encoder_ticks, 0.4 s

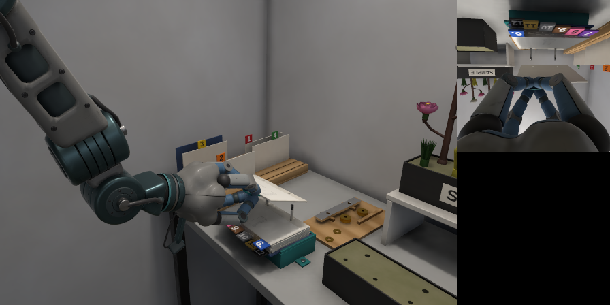R joints 20 -20 28 136 -1 -55 -46, 730 -59 160, 95 0 -33, 23 71 67, 3, tips 0 -11 156, 11 0 157, 0 11 156, -11 0 157. Torso joints 586. Base. Camera 354 -505 471, 56 75 -37, 80 -60 -2
2281,1821,2369,3596,2038,1419,1523,3,0,-11,156,11,0,157,0,11,156,-11,0,157,586,0,0,2048

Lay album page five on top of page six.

2254,1849,2468,3593,2063,1273,1553,0,0,11,143,-22,-3,133,0,-20,132,23,-3,132,586,0,0,2048
